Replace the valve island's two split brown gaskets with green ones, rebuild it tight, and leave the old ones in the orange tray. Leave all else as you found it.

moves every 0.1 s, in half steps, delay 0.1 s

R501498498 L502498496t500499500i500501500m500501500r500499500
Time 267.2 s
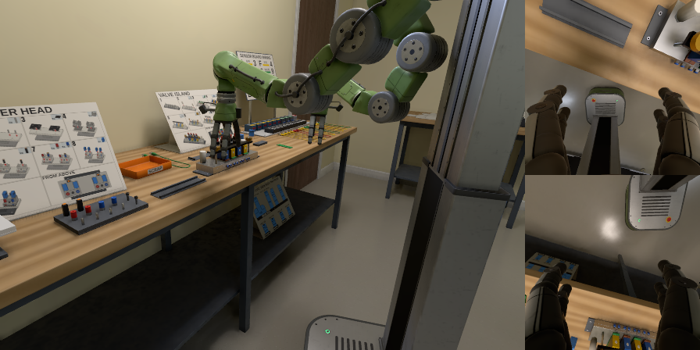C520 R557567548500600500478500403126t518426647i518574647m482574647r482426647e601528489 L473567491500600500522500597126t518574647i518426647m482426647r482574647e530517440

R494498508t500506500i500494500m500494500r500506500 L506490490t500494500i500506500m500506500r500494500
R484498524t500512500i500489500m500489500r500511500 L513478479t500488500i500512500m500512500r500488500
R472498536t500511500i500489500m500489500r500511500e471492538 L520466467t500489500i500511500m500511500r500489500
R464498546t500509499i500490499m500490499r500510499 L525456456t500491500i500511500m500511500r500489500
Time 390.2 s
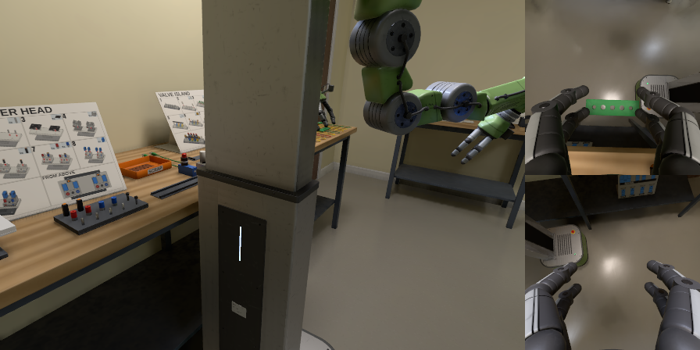C520 R670563493461587532563500577100t518442647i518558647m482558647r482442647e622518450 L568556564543586473447500415068t518542646i518458647m482457647r482544647e504531519

Lr500471494 B504488533
B506485540
Lr500470494 B507483545
Lm500529494 B507481551
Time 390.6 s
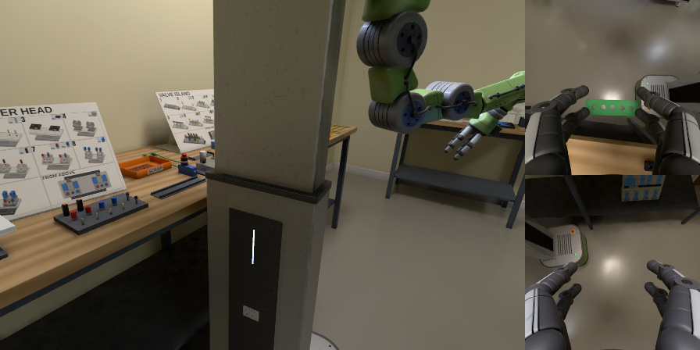C520 R670563507458587528556500583100t518442647i518558647m482558647r482442647e626518459 L561556567545586477455500410068t518542646i518458647m482457647r482544647e502531517

B508480557
B510477562
Lr500469493 B510475566
Lm500530494 B511474571
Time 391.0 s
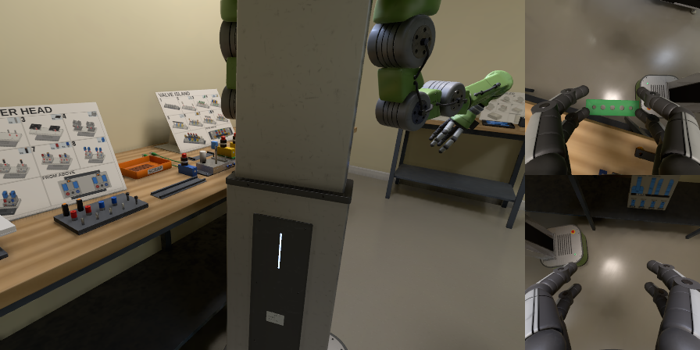C520 R666563530454587521541500591100t518442647i518558647m482558647r482442647e631518476 L549556572548586485471500404068t518542646i518458647m482457647r482544647e499531513

B512473574
Lr500468493 B512472577
B512471580
Lm500531493 B513470583
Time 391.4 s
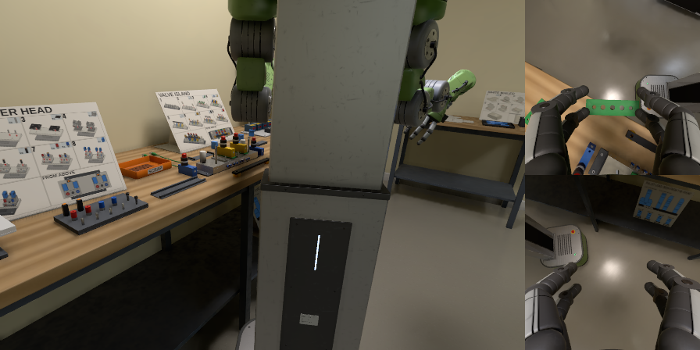C520 R656563560451587510520500598100t518442647i518558647m482558647r482442647e633518499 L533556575550586496492500400068t518542646i518458647m482457647r482544647e497531506

Lr500467492 B514469585
B514469585
B513470585
Lm500532493r500466492 B513470585
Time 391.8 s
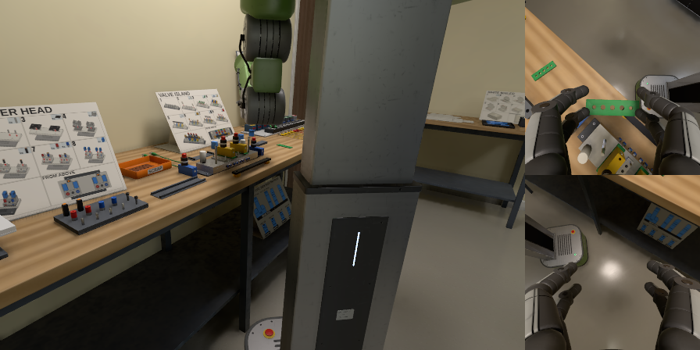C520 R636563590450587497495500600100t518442647i518558647m482558647r482442647e629518525 L513556574550586509518500402068t518542646i518458647m482457647r482544647e495531498

B513469585
B513469583
Lr500466491 B513470582
Lm500533493r500465491 B513471579
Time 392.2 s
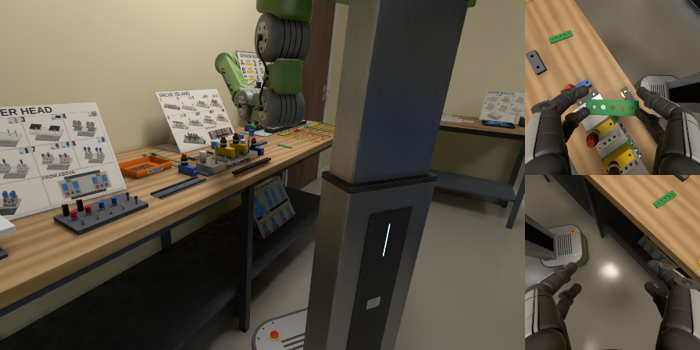C520 R609563614452587485470500595100t518442647i518558647m482558647r482442647e619518550 L494556568546586521542500409068t518542646i518458647m482457647r482544647e496531490

B512472576
B511474573
B510476569
Lm500534492r500465491 B510477565
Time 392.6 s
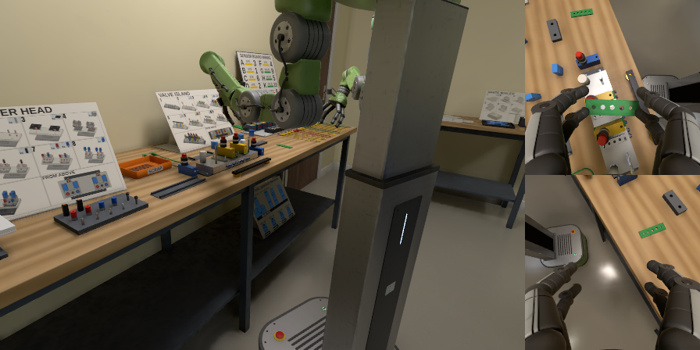C520 R584564629456586475451500587100t518442647i518558647m482558647r482442647e604518569 L480556560541586530559500420068t518542646i518458647m482456647r482544647e498531483

B509478559
B508480553
Lm500535492r500464491 B507482548
B506484542
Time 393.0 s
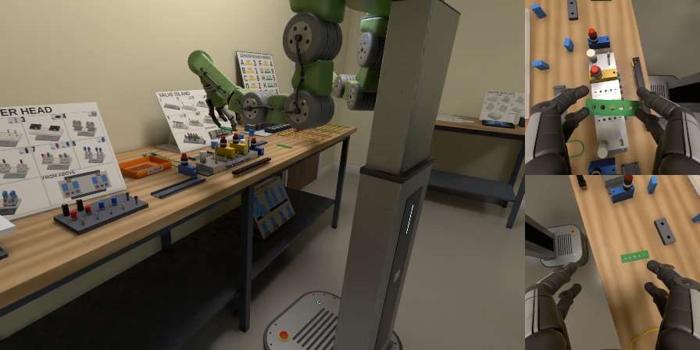C520 R555563637462587467434500575100t518442647i518558647m482558647r482442647e590518582 L468556548534586537575500434068t518542646i518458647m482456647r482544647e501531478

B505486536
B504489530
Lm500536491 B503492524
Lr500463491 B502494516
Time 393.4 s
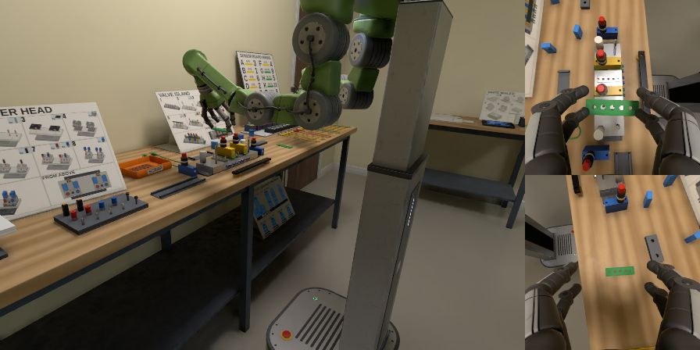C520 R539563640466587463426500568100t518442647i518558647m482558647r482442647e580518588 L463556542529586541582500442068t518542646i518458647m482456647r482544647e504531475

B501497509
hold
Lm500537491
hold
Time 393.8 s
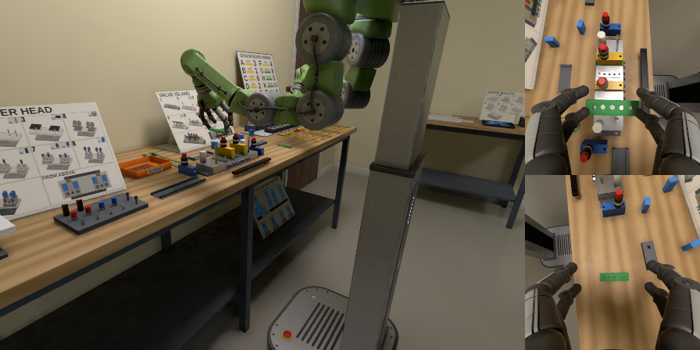C520 R535563640468587462424500565100t518442647i518558647m482558647r482442647e577518590 L461556539528586542584500445068t518542646i518458647m482456647r482544647e505531474

hold
hold
R499514497 L501516503r500462490
R498532495e498520499 L500538506e499514502
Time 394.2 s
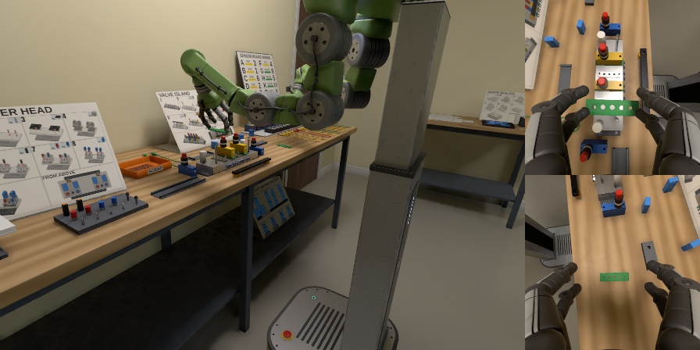C520 R535563640467587462424500565100t518442647i518558647m482558647r482442647e577518590 L461556539528586542584500445068t518542646i518458647m482456647r482544647e505531474

R494552493 L500562511500498500500m500538490
R492564494 L501576513
R493562495 L500576511
R495550496 L500562506r500461490
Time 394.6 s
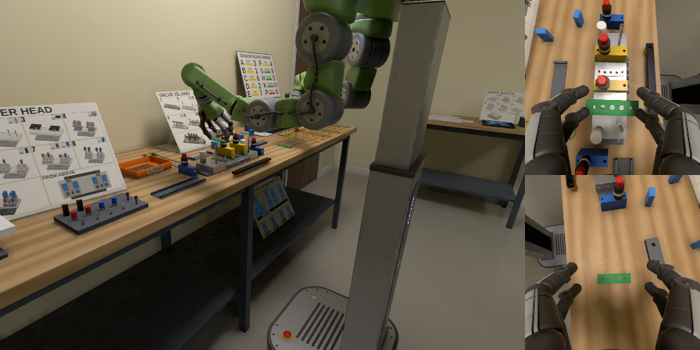C520 R534574639468586461424501565100t518442647i518558647m482558647r482442647e576526590 L461568542528587542584499446068t518542646i518458647m482456647r482544647e505537475

R497534497 L500544500501498503500
R502520496 L502526496m500539490
R502506496 L502510496
L502502496
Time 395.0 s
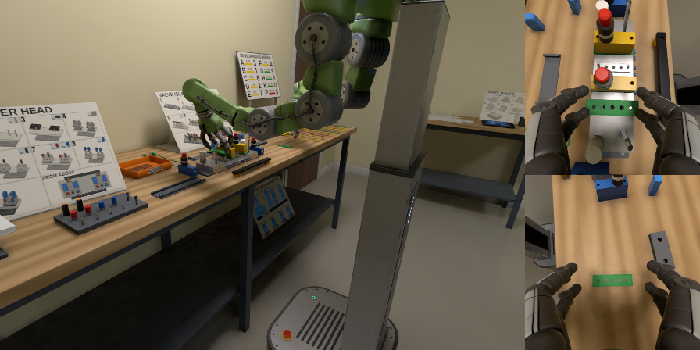C520 R533582639467586462424500565100t518442647i518558647m482558647r482442647e576531589 L461579543527587542584500446068t518542646i518458647m482456647r482544647e507542474

hold
Lr500460490
R501500498 Lm500540490
R502516496 L501500498
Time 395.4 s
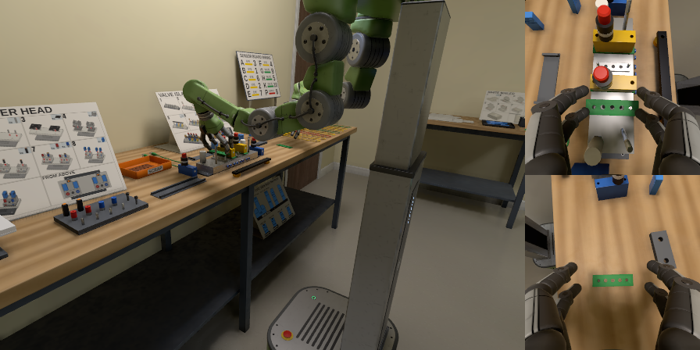C520 R533583639467587462424500565100t518442647i518558647m482558647r482442647e576532589 L461579543527587542584500446068t518542646i518458647m482456647r482544647e507542474

R500532494 L501504498500498500500
R499546493 L501506498
R498550495 L502506496
R500540496 L502506496
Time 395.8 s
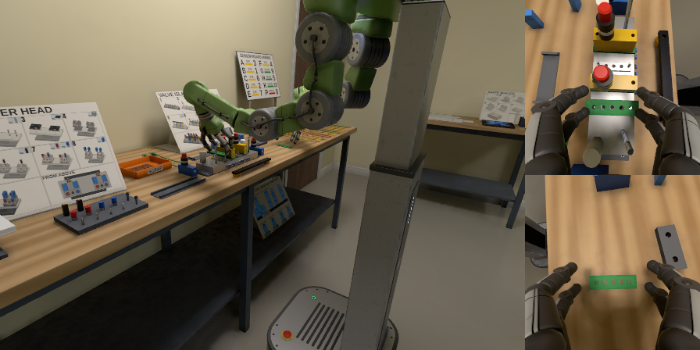C520 R532591639468586462424500565100t518442647i518558647m482558647r482442647e576535589 L461580543526587542585500447068t518542646i518458647m482456647r482544647e507542474

R502526496t500504500i500497500m500499500r500501500 L501508498
R501510498t500509500i500492500m500493500r500507500 L501508498
Rt500512500i500488500m500489500r500511500 L501510498
Ri500490500r500512500
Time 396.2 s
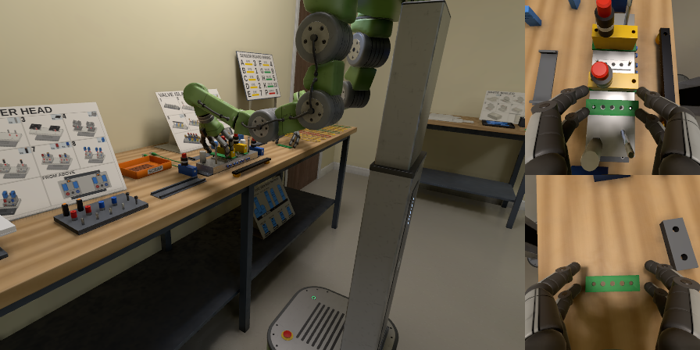C520 R532595638467587462424500565088t518449647i518552647m482557647r482443647e576538589 L461582543526587542585500447068t518542646i518458647m482456647r482543647e507543474

Rt500505500i500495500m500489500r500512500
Ri500497500m500495500r500506500
Rt500503500i500496500m500495500r500506500
Rt500498500i500497500m500494501r500506501
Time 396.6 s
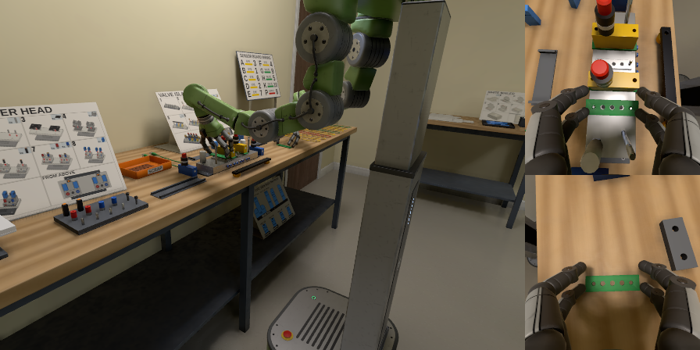C520 R532595639467587462424500565073t518455647i518545647m482550646r482450646e576538589 L461583543526587542585500447069t518542646i518458647m482456647r482543647e507543474

Rt500499500
Rt500502500
Rm500495500
Rr500505500
hold
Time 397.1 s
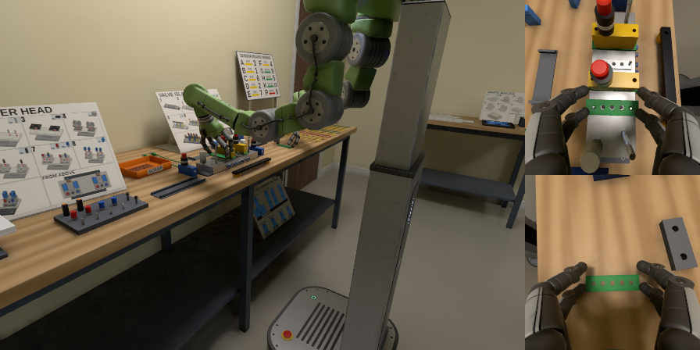C520 R532595639467587462424500565069t518457647i518543647m482549647r482450646e576538589 L461583543526587542585500447069t518542646i518458647m482456647r482543647e507543474

Rm500499500
Rt500501500i500498500m500497501r500503501
Rt500505499i500492499m500491500r500509500
Rt500506499i500491499m500489500r500510500 L501500498
Rt500506499i500491499m500488500r500512500 Lt500499501
Rt500496501i500506501m500494501r500507501
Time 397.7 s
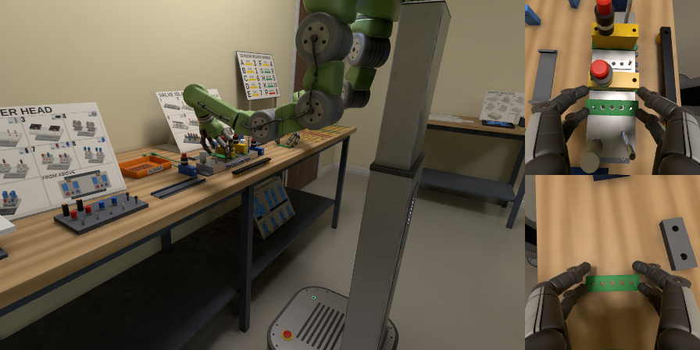C520 R532595639467587462424500565058t518462646i518536646m482547646r482452646e576538589 L461583543526587542585500447069t518542646i518458647m482456647r482543647e507543474

Ri500508501r500507501
Rm500494500r500507500 Lt500499500
Rm500493500r500508500
Rr500509500
Rm500492500
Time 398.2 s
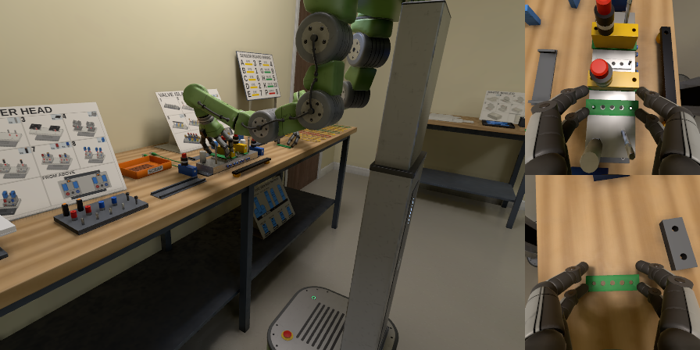C520 R532595639467587462424500565067t518458647i518542647m482545647r482455646e576538589 L461583543526587542585500447068t518542647i518458647m482456647r482543647e507543474

Rm500491500r500510500 Lt500499499
Rr500510500
Rm500491500r500510500 L502500501
Rm500491500r500510500
Rr500511500 L500498500
L500498500
Rr500511500 Lt500501500
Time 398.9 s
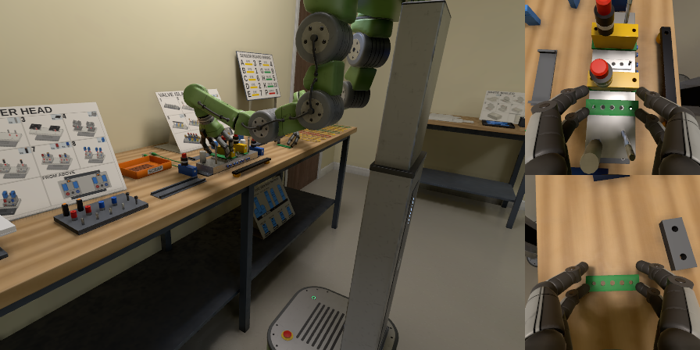C520 R532595639467587463424500565068t518458647i518542647m482543647r482456646e576538589 L461583543526587542585500447068t518541646i518458647m482456647r482543647e507543474

Rm500490500r500511500
Rr500511500
Rr500512500
hold
Rm500490499r500512499
R502502494m500489499 L501502498t500499501
R502492494 L500506500
R502474496r500512499 L502508501
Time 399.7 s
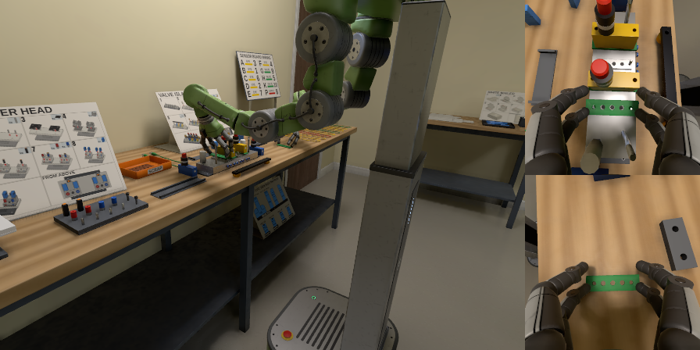C520 R532595638467587462424500565068t518458647i518542647m482544647r482457647e576538589 L461583543526587542585500447069t518542647i518458647m482456647r482543647e507543474

R500452496 L503508499
R496428490m500488500 L503510497
R486406481500498500500m500487499
R473398467 L501504498t501506500i500493500m500534493r500465493
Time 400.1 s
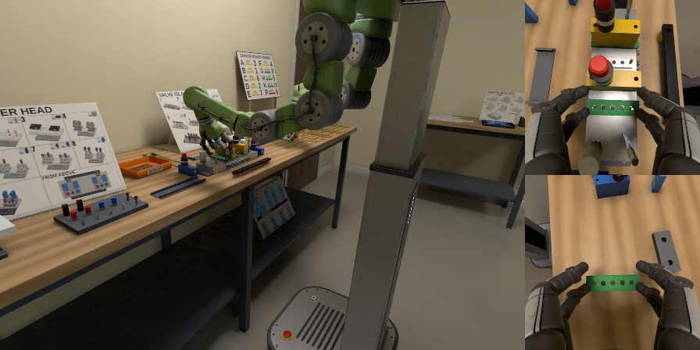C520 R531583637467587463424500565068t518458647i518542647m482544647r482457647e576535588 L461585543527587542585500447069t518542647i518458647m482457647r482544647e507544474

R460404451498496499500 Lt501514499i500488500m500528496r500472496
R447418435498494499500m500486499r500513498 Lt501516499i500488500m500525497r500474497
R436436424498492499500 Lt500508499m500523497r500476497
R438456425497492501500 Lt499500500m500520498r500478498
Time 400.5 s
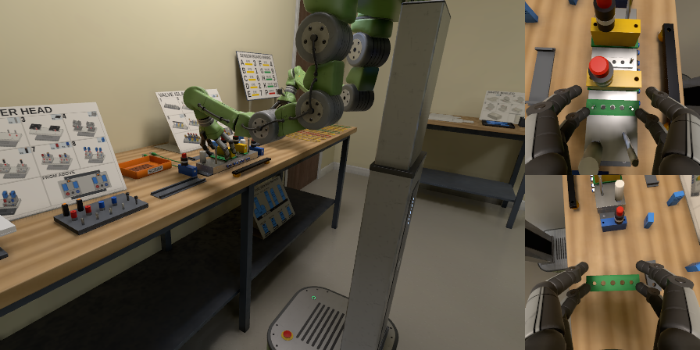C520 R522564626469587462422499563068t518458647i518542647m482544647r482457647e573525582 L461585543526587542585500447095t519557646i518447647m482457647r482544647e507544474

R445472434497494501500m500485498e483478469 Lm500518498r500480498e500504500
R457484448498496499500 Lm500516499r500482499
R467490458498496499500r500514498 Lm500513499r500484499
R473494465m500484498 Lm500511500r500486500
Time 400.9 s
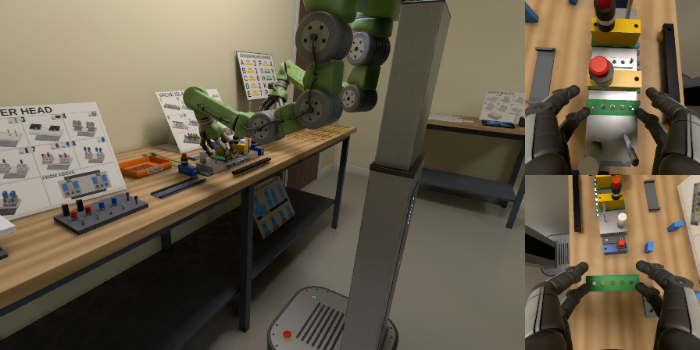C520 R511559613471587460420500560068t518458647i518542647m482543647r482457647e570521574 L461585543526587542585500447095t518555647i518445647m482457647r482544647e507544474

R475494466499496502500 Lm500509500r500488500
R475494466r500515498 Lm500506500r500491500
R474494468500498500500 Lm500504500r500493500
R474494468500498500500m500483498r500516498 Lm500502500r500495500
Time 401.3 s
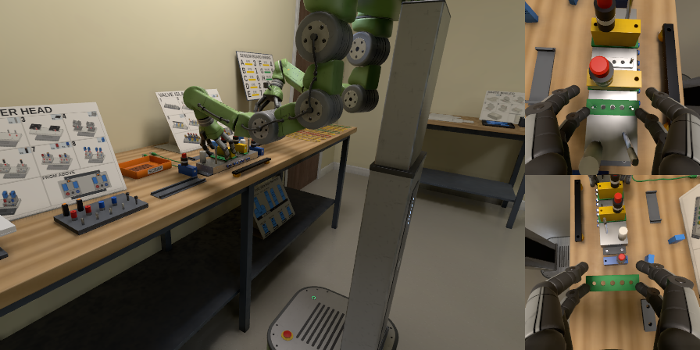C520 R505558607471587460419500558068t518458647i518542647m482543647r482456647e568522571 L461585543526587542585500447095t518555647i518445647m482457648r482544648e507544474

R474494468500496500500 Lm500499500r500497500
R474494468 Lm500497500r500499500
R474496468499498502500r500517498 Lm500494500r500502500
R474498468499496502500 Lm500492500r500504500
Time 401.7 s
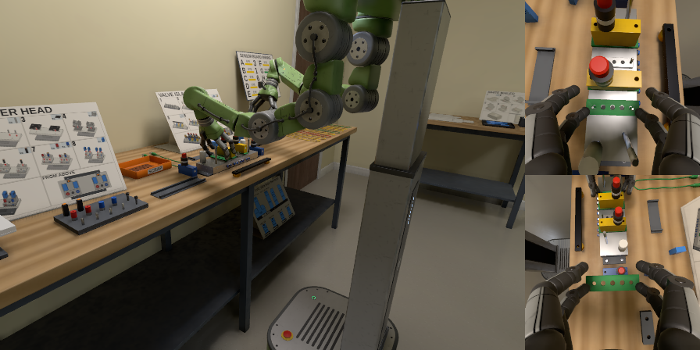C520 R500557600472587459417500556068t518458647i518542647m482543647r482456647e565524569 L461585543526587542585500447095t518555647i518445647m482457648r482544648e507544474

R475498466m500482497r500517497 Lm500491499r500506499
R476500469500498500500r500518497 L503502499m500493499r500508499
R479504472500498500500m500481497 Lm500495499r500509499
R487506479 Lr500507500
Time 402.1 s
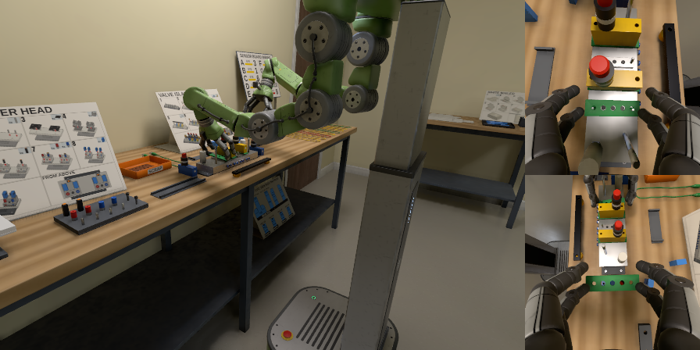C520 R494558593473587458416500555068t518458647i518542647m482543647r482456646e563526567 L461585543526587542585500447094t518555647i518445647m482447647r482550647e507544474

Rr500519497 Lr500504500
Rm500481497
Rr500520497
Rm500480497
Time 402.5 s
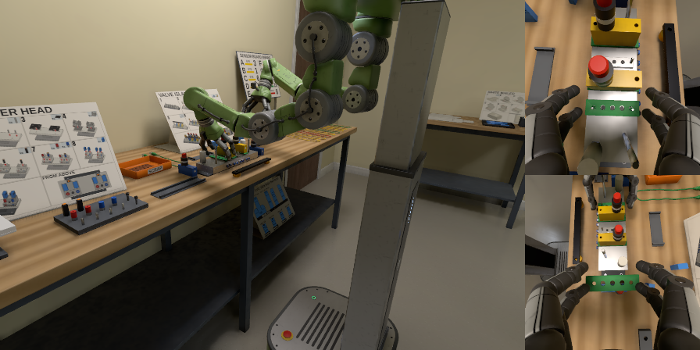C520 R493558592473587458416500554068t518458647i518542647m482543647r482456646e562528566 L461585543526587542585500447094t518555647i518445647m482445647r482555647e508545474

Rr500521497
R500498496 L501498498
R489498480 L501490498
R477496460m500479497r500522497 L501478498t500497500i500502500m500503500r500498500
R460496434 L502460496t500496500i500504500m500504500r500496500
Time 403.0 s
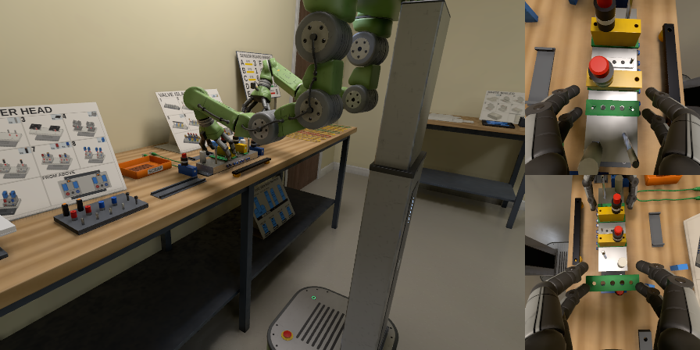C520 R492558591473587458416500555068t518458647i518542647m482543647r482456646e562528565 L461585543526587542585500447094t518555647i518445647m482445647r482555647e508544474

R447494413 L496444494t500493501i500509501m500510501r500491501
R440494404r500523497 L483430484t500501500i500501500m500501500r500499500
R443496407m500478497 L468426472501502498500t500498500i500505500m500505500r500495500
R450508421 L452434459t500502499i500497499m500496499r500503499
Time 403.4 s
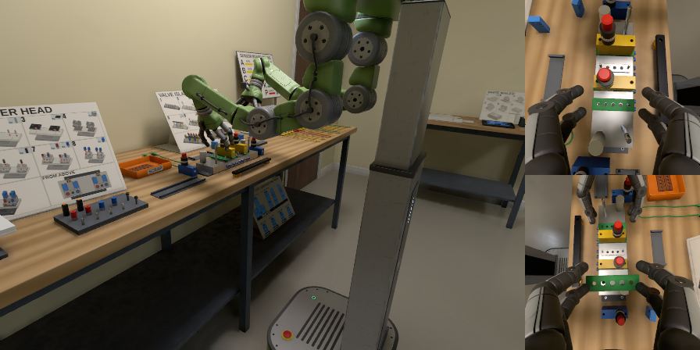C520 R483557576473587458416500554068t518458647i518542647m482543647r482456646e557533560 L460575543526587542585500447083t518550647i518450647m482451647r482549647e505540474

R460522436m500478496r500524496 L441448450m500497500
R474546457m500477496 L438464446498502499500t500502500
R489566478 L439476449
R499578493r500525496 L443494450499502502500
